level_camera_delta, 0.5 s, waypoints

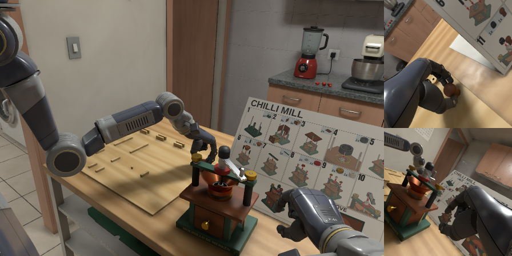R 184 369 422, -18 77 62, 1 -63 78, 11, tips 15 28 125, 15 66 126, 6 44 74, -10 40 66, -21 39 59. L 51 470 797, 0 100 0, -87 0 -49, 28, tips 15 -26 125, 23 -68 125, 6 -69 125, -10 -40 66, -21 -39 59. Base. Camera 1392, 1 40 92, 100 -3 0

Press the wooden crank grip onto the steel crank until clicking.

R500500500500500500501t500500500i500500500m500500499r500500499l500500500 L500499500500500500482t501489497i499506499m500505499r500500498l500499499 B500500500
